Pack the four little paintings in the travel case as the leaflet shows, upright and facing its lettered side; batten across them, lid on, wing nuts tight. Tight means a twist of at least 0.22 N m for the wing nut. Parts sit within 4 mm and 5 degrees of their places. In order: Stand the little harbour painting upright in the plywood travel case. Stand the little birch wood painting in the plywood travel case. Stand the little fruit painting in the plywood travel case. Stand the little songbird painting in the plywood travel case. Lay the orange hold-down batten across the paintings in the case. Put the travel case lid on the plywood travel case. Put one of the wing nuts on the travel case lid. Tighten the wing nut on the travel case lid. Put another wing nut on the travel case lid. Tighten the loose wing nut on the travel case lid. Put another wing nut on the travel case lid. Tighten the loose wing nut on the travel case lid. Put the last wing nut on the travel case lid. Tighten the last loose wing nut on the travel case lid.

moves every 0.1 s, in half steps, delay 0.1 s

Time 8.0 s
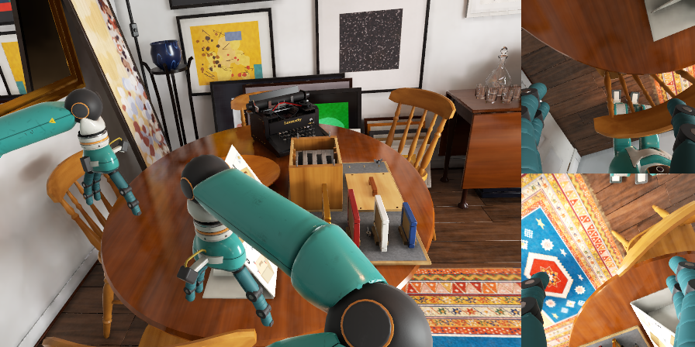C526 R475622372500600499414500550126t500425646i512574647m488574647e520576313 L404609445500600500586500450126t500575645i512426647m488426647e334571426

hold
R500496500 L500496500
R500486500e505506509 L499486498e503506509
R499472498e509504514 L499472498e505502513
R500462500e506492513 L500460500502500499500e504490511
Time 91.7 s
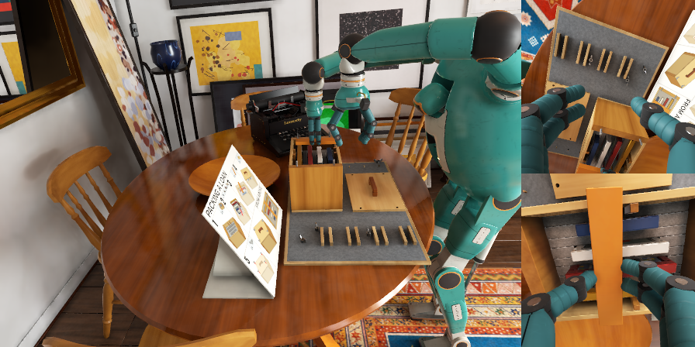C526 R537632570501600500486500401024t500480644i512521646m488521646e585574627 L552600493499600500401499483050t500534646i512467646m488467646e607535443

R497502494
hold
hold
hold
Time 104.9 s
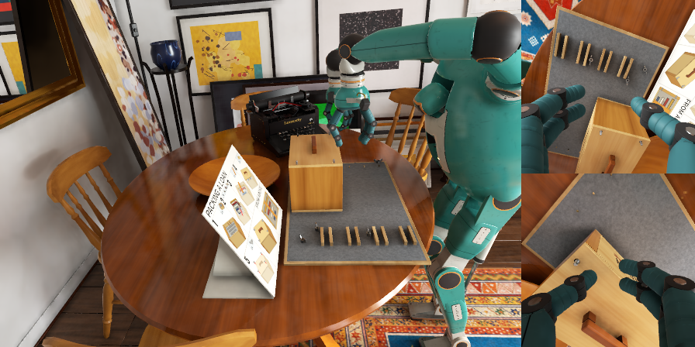C526 R563628591502600498566497425023t500479645i512520646m488520646e596572659 L552601494500600500401500483050t500534646i512467646m488467646e607535443

R592544578500556498500e578502587
R591548576500558500500e584504581
R591554572500560500500
R588568564500552498500
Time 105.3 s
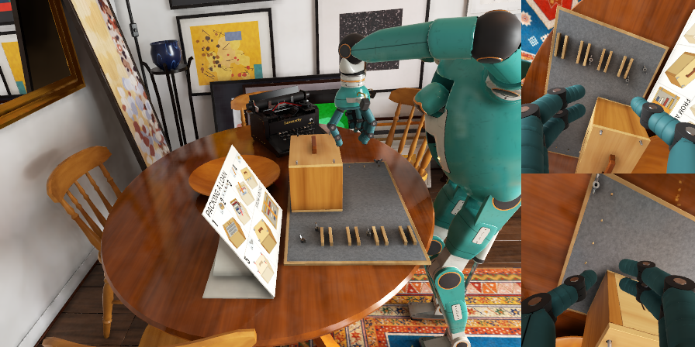C526 R583638608500600497529497404023t500479645i512520646m488520646e613573678 L552600494499600500401499483050t500534646i512467646m488467646e607535443

R581582553500540500500
R570594536500526500500
R560604521
R547598510
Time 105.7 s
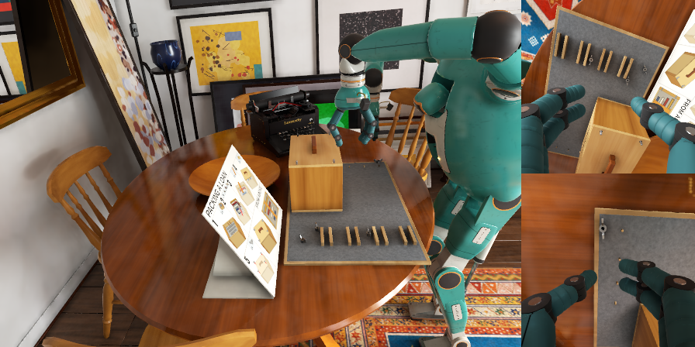C526 R601655619500600497499497400023t500479645i512520646m488520646e628579688 L552601494499600500401499483050t500534646i512467646m488467646e607535443

R530576501
R516548499
R506520499
hold
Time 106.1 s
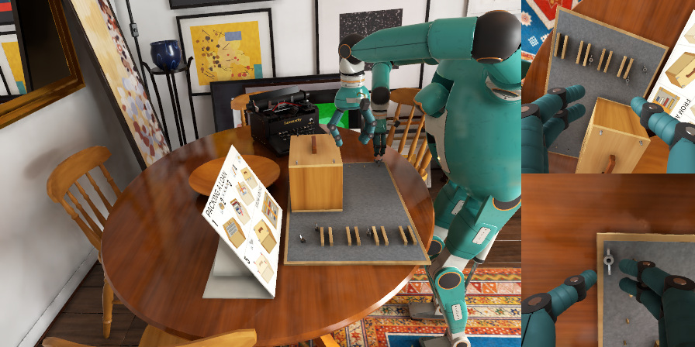C526 R608671620500600497498497400023t500479645i512520646m488520646e632588689 L552601494499600500401499483050t500534646i512467646m488467646e607535443

hold
hold
hold
R502510498500514500500
R504522498500528500500
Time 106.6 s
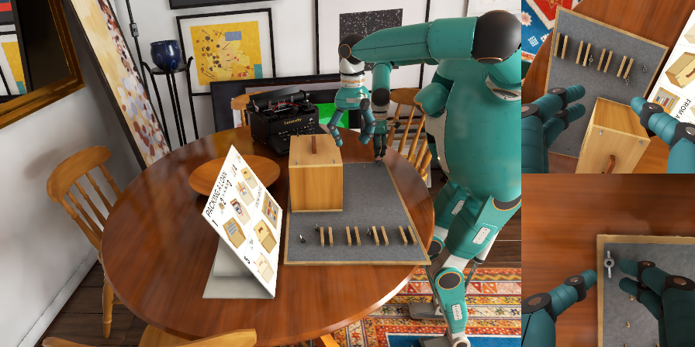C526 R608672620500600497497497400023t500479645i512520646m488520646e632589689 L552601494499600500401499483050t500534646i512467646m488467646e607535443

R506526499500526500500
R504524500500518500500
R502524498498510500500
R500522500
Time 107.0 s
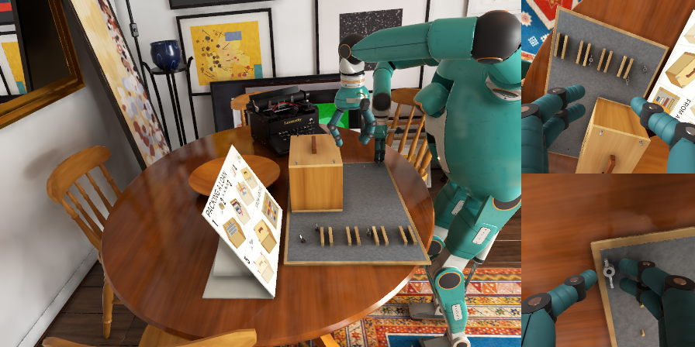C526 R609677620500600497480497402023t500479645i512520646m488520646e633593688 L552601494500600500401500483050t500534646i512467646m488467646e607535443

R500514500
hold
hold
hold
R500502500502500502500
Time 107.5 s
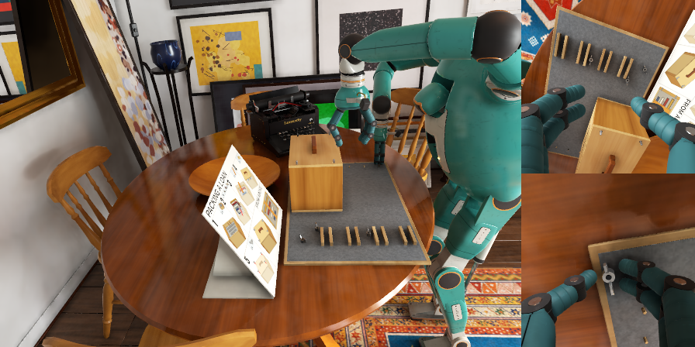C526 R609680620499600496479496402023t500479645i512520646m488520646e634595688 L552601494499600500401499483050t500534646i512467646m488467646e607535443

hold
hold
hold
Rt500504500i500496500m500496500
hold
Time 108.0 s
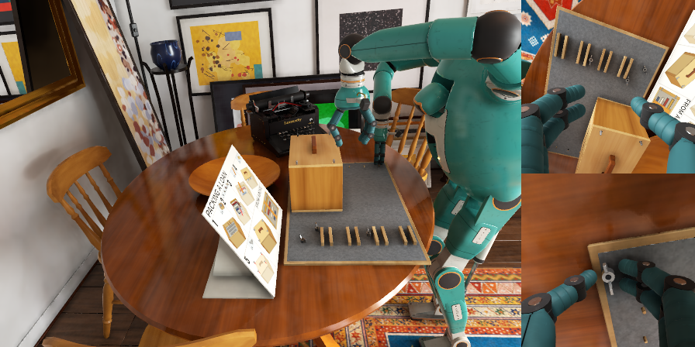C526 R609680620499600497479497402023t500479645i512519646m488520646e633595688 L552601494500600500401500483050t500534646i512467646m488467646e607535443

R500502502t500504500m500496500
Rt500504500i500496500m500495500
Rt500504500i500496500
Rt500502500m500495500
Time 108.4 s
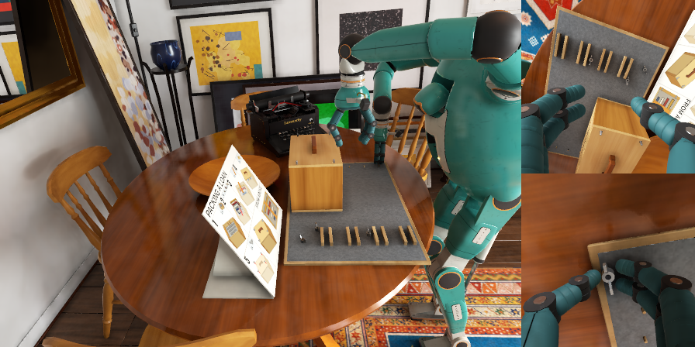C526 R609680620499600497479496402014t500484645i512516646m488515646e633595688 L552601494500600500401500483050t500534646i512467646m488467646e607535443

Rt500499500i500496500m500495500
Ri500496500m500495500
Rm500495500
Ri500496500m500495500
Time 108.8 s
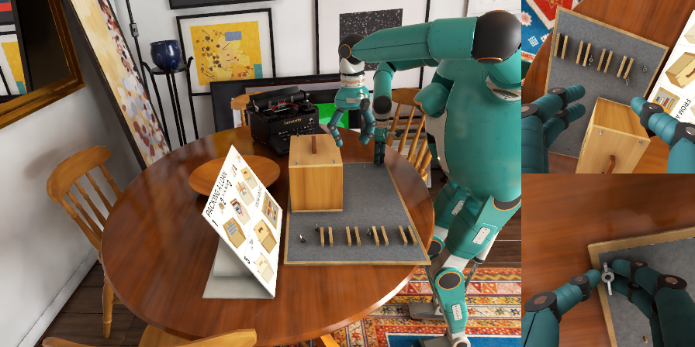C526 R609680620499600497479497402010t500484645i512512646m488510647e633595688 L552601494500600500401500483050t500534646i512467646m488467646e607535443

Ri500496500m500495500
R500502502i500496500
Ri500496500m500500499
Ri500498501m500499500
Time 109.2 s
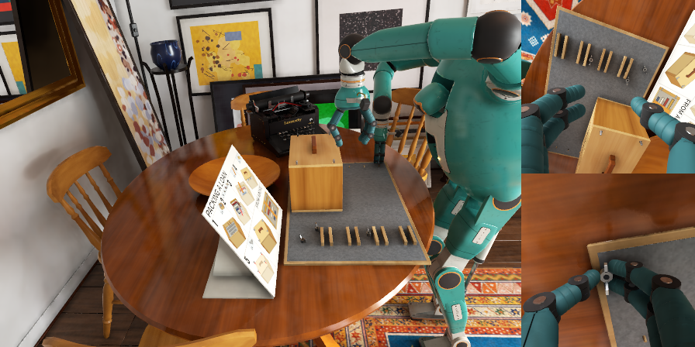C526 R609680620498600497480496402007t500483646i512508646m488507647e633595688 L552601494500600500401500483050t500534646i512467646m488467646e607535443

R500502502t500504499i500499500m500497499
Rt500507498i500498499m500494498
Rt500509497i500496498m500492497
Ri500495497
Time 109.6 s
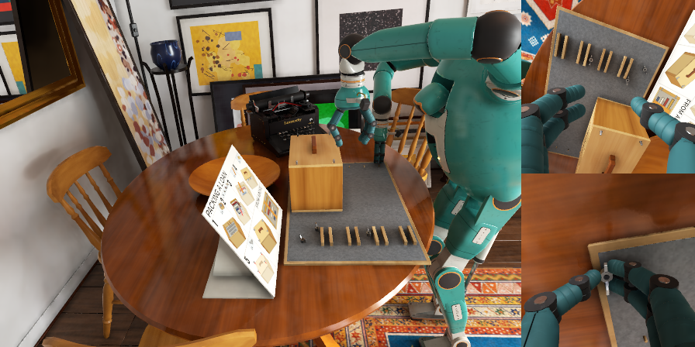C526 R609680620499600497479497402005t500484645i512507646m488507647e633595688 L552601494500600500401500483050t500534646i512467646m488467646e607535443

Rt500508497i500494497m500492497
hold
Ri500495498
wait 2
R494468501500496500500
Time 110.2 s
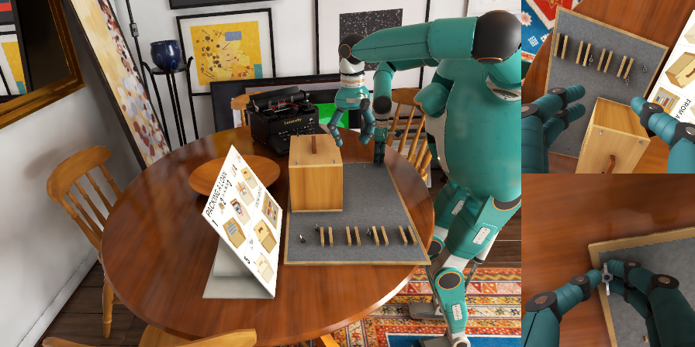C526 R609680620499600497479497402004t500485645i512506646m488506647e633595688 L552601494499600500401499483050t500534646i512467646m488467646e607535443

R488434501500494500500
R474406502500490500500
R464392501500484498500
R456384500500480498500
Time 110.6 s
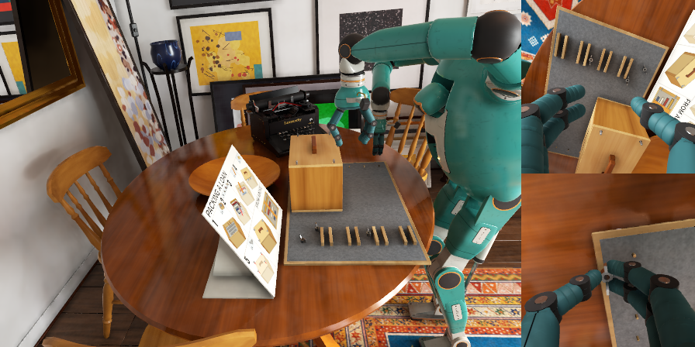C526 R606668620499600497484497401004t500485645i512506646m488506647e632587689 L552601494499600500401499483050t500534646i512467646m488467646e607535443

R448386499500480498500
R435398492500480500500
R420412485500480500500
R404430479500480498500
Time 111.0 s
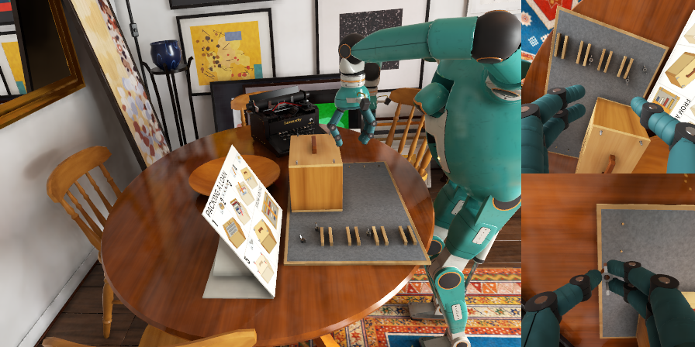C526 R595644620499600497498497400004t500485645i512506646m488506647e627574688 L552601494499600500401499483050t500534646i512467646m488467646e607535443

R393446472500480498500
R389464468500482500500
R386472466500482502500e428496438
R386476464500482502500
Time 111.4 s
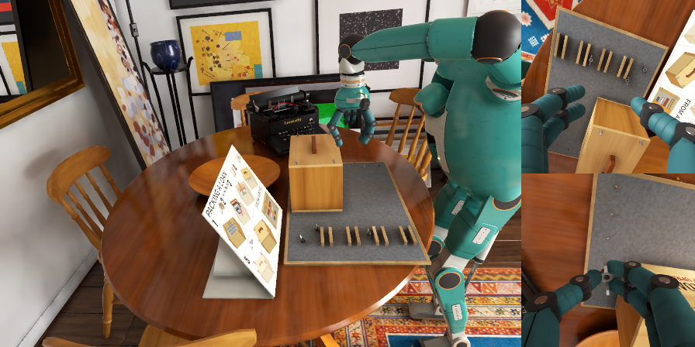C526 R572632614501600496513496401004t500485645i512506646m488506647e613572679 L552601494500600500401499483050t500534646i512467646m488467646e607535443

R384478465500482502500
R382480465500484500500
R382480465500486502500
R388484466500486502500
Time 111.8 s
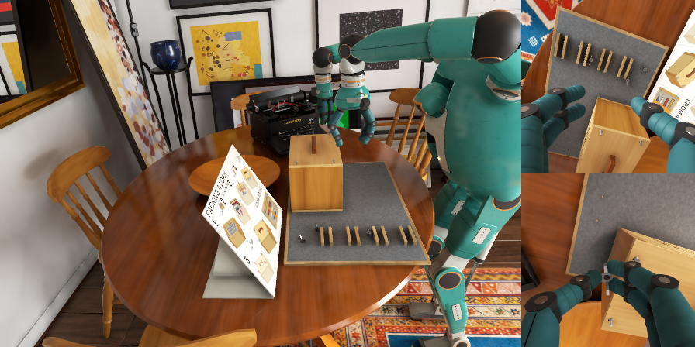C526 R548626606502600496526496404004t500485645i512506646m488506647e598571662 L552601494499600500401499483050t500534646i512467646m488467646e607535443

R397488469502486502500
R420498477502488502500
R446508485500488502500
R471510495
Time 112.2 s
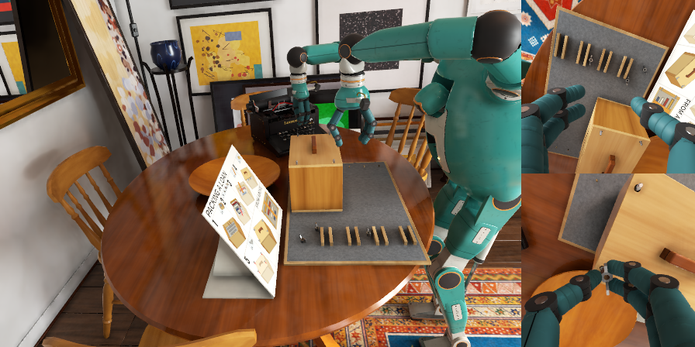C526 R526624599502600496536496407004t500485645i512506646m488506647e588570641 L552601494499600500401499483050t500534646i512467646m488467646e607535443

hold
hold
hold
R500502500500500502500
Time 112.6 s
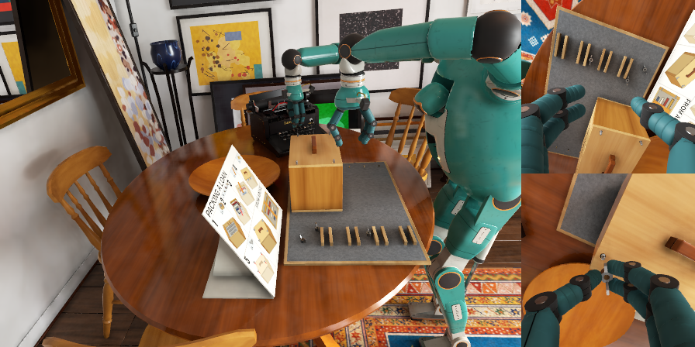C526 R523625598502600496539496408004t500485645i512506646m488506647e587570637 L552601494499600500401499483050t500534646i512467646m488467646e607535443

hold
Ri500496499m500492497
hold
hold
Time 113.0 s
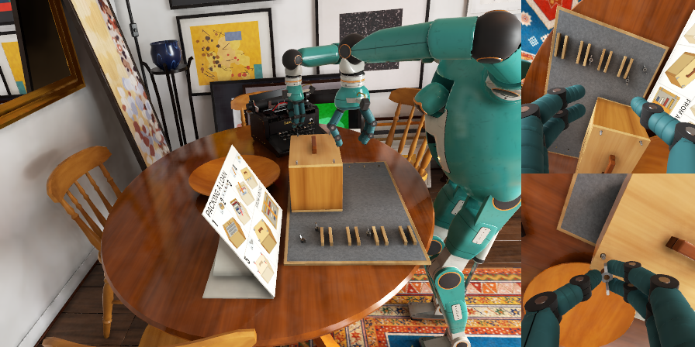C526 R523625598501600496539496408004t500485645i512506646m488506647e587570637 L552601494499600500401499483050t500534646i512467646m488467646e607535443

R507514505498500502500
R511528511496500504500
R509528511
R503520506498500502500
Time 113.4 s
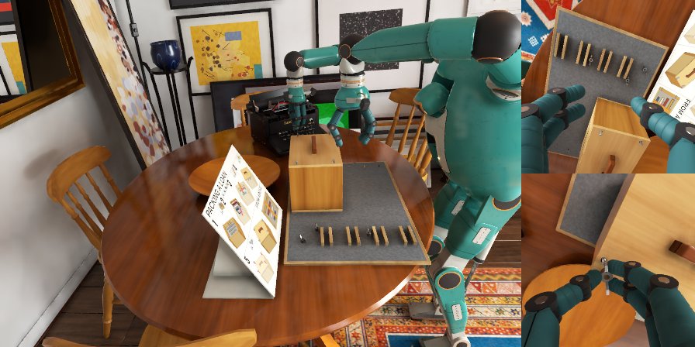C526 R524628599499600495539496408004t500485645i512506646m488506647e588572641 L552601493500600500401500483050t500534646i512467646m488467646e607535443

R500516502
R500514500
R500514498e500500502
R502514500
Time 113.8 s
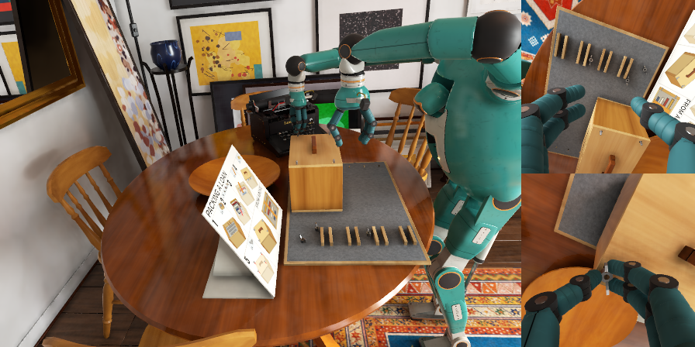C526 R524631600498600494539495408004t500485645i512506646m488506647e589575643 L552601494499600500401499483050t500534646i512467646m488467646e607535443

R500508502
hold
hold
hold
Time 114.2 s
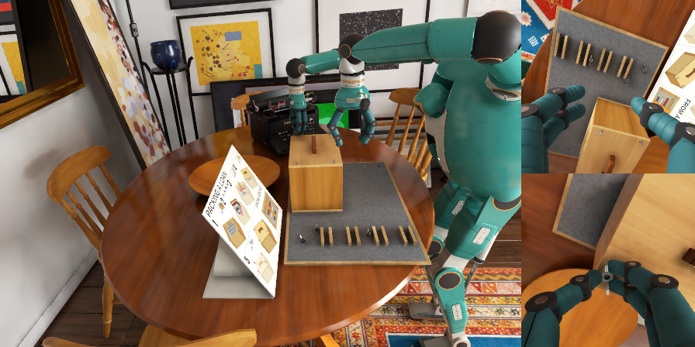C526 R524633600499600494539495408004t500485645i512506646m488506647e589575643 L552601494499600500401499483050t500534646i512467646m488467646e607535443

Rt500504499i500497499m500496498
Rt500499500i500499500m500499500
Rt500498500i500502500m500501500
R500500500t500497500i500503500m500503500
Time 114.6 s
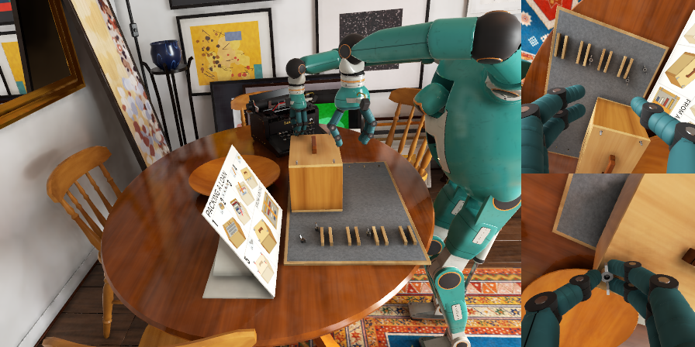C526 R524633600499600494539495408006t500484646i512507647m488507647e589575643 L552601494499600500401499483050t500534646i512467646m488467646e607535443

Rt500496500i500504500m500504500
Rt500493500i500511500m500512499
Rt500491500i500515500m500517499
Rt500494500m500513499
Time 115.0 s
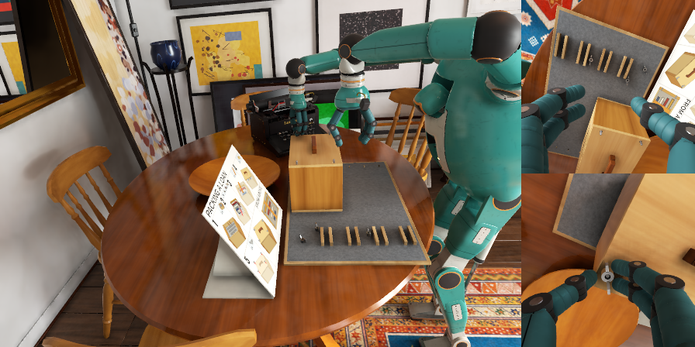C526 R524633600499600494539495408019t500478646i512514647m488514647e589575643 L552601494500600500401500483050t500534646i512467646m488467646e607535443

Rt500498500m500507500
hold
hold
hold
R510500497502500496500
